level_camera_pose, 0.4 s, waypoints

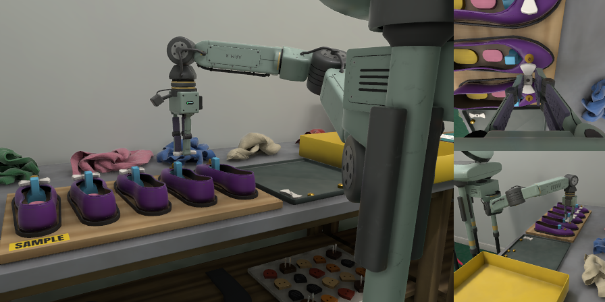R -110 190 942, 0 100 0, -48 0 88, 20. Base. Camera 1131, 0 21 98, 100 -1 0
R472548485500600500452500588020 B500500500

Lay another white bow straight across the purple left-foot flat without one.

R473549486500600500452500588017
